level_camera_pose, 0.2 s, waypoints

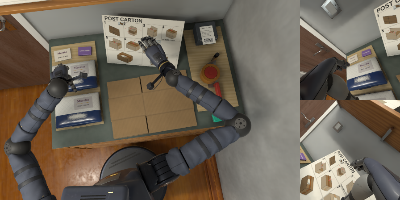R -8 962 459, -24 81 54, -51 -58 64, 96, tips 15 -12 123, 21 106 124, 4 106 125, -13 107 122, -28 104 102. L -369 974 328, 0 100 0, 42 0 -91, 96, tips 15 12 123, 21 -106 124, 4 -106 125, -13 -107 122, -28 -104 102. Base. Camera 2034, 0 97 23, 100 0 0
R498741365476581554449442564096t500500500i500500500m500500500r500500500l500500500 L408744332500600500542500409096t500500500i500500500m500500500r500500500l500500500 B500500500

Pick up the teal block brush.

R505740367479580556452442566096 L408743332
